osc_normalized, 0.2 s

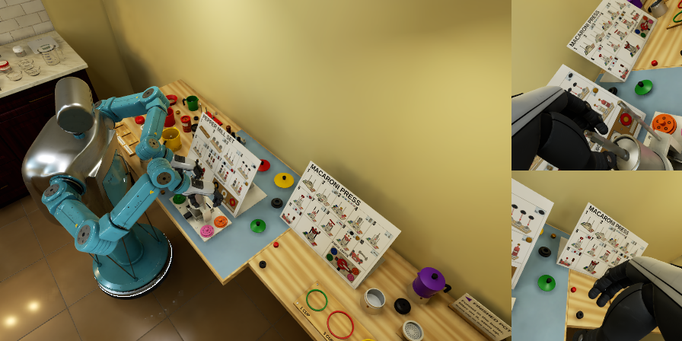R 599 -287 324, 0 0 -100, 99 17 0, 44, tips 15 17 124, 24 76 125, 6 76 125. L 509 -98 224, 9 3 -100, -98 -18 -9, 23, tips 15 -28 124, 24 -65 125, 6 -66 125. Base. Camera 771 -919 1199, 0 67 -75, 100 0 0

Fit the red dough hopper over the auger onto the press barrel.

[0.000, 0.000, 0.000, 0.000, 0.000, 0.000, 0.08, 0.000, 0.000, 0.000, 0.000, 0.000, 0.000, 0.000, 0.000, 0.000, 0.000, -0.002, 0.173, 0.000, 0.000, 0.000, 0.51, -0.001, 0.010, 0.000, 0.000, -0.011, 0.000, 0.000, -0.010, 0.000, 0.000, 0.000, 0.000]
